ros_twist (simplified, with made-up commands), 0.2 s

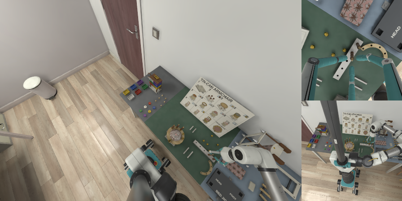R 449 -265 902, 1 0 -100, -100 -1 -1, 27, tips 0 -20 199, 17 10 199, -17 10 200. Base. Camera 115 37 1771, 30 34 -89, 74 -68 -1

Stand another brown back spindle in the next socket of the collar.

twist: {linear: {x: -0.003, y: 0.001, z: -0.068}, angular: {x: 0.00, y: 0.00, z: 0.00}}
gripper: {position: 0.027}
thumb: {thumb_x: 0.000, thumb_y: 0.000, thumb_z: 0.000}
index: {index_x: 0.000, index_y: 0.000, index_z: 0.000}
middle: {middle_x: 0.000, middle_y: 0.000, middle_z: 0.000}
cmd_vel: {linear: {x: 0.000, y: 0.000}, angular: {z: 0.00}}
